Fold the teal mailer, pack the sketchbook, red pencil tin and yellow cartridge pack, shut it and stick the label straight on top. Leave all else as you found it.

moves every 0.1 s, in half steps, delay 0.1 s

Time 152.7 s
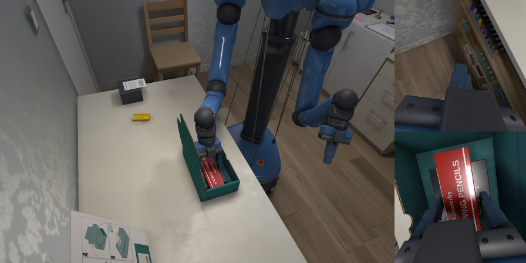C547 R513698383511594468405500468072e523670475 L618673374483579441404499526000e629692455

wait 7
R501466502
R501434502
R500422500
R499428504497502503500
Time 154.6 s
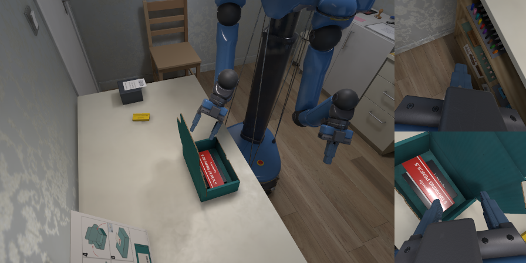C547 R502667405455573449411459520072e533682489 L619673374483579441404499526000e629692455

R427488570491534505500
R419498564496532499497
R413508555499528496497
R411516550500524494497
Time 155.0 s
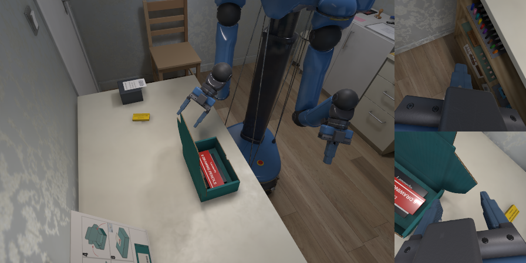C547 R487664420440567457421458545072e530685496 L619673374483579441404499526000e629692455

R409522542503522490500
R409526536507520489500
R409530530509518489500
R409536523509516489500
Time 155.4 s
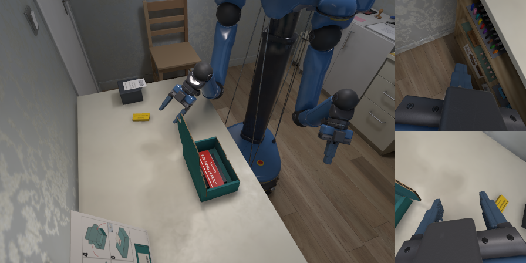C547 R467668430438572469427462557069e522685498 L618673374483579441404499526000e629692455

R409538519509516489500
R408542517511514488500
R409542513512512487500
R416540508511510488500
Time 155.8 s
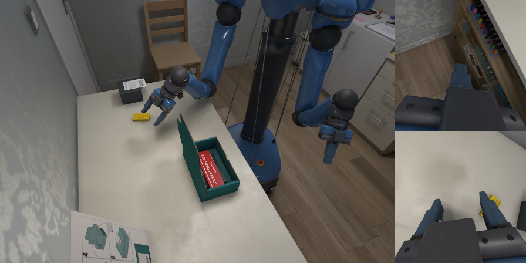C547 R446677434443580482431464563069e512682497 L618673374483579441404499526000e629692455

R451524504506506494500
R485508501
hold
hold
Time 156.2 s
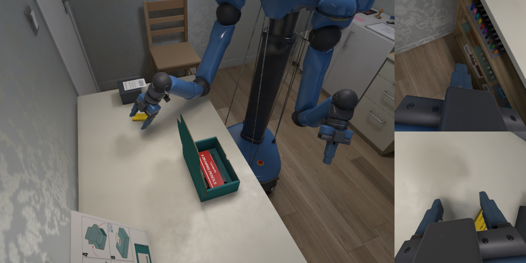C547 R434683436447584489432465564069e505679495 L618674374483579441404499526000e629692455

hold
hold
hold
hold
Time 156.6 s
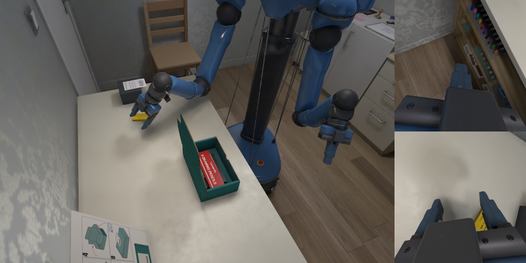C547 R435683436446584489432465564069e505679495 L618673374483579441404499526000e629692455

Re501494502 Le501496508
L500500500
Re505488507 Le500488519
Re505484509 Le500484523
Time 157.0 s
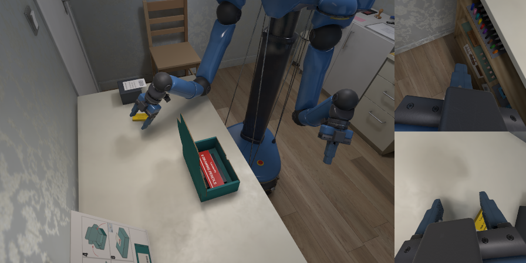C547 R435683436446584489432465564069e506678495 L618674374483579442404499526000e629691456

Re505482509 L501500502e500482525
R501504502e506484511 L501502502e500482525
Re506480511 Le501478527
Re508476510 Le500474530
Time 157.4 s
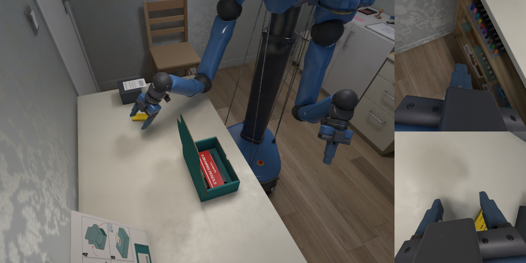C547 R435683436446584489432465564069e507674497 L618674374483579441404499526000e629687461

Re508474512 Le500472532
Re508472512 Le500468532
Re508470512 Le500466532
Re508468512 Le500464532
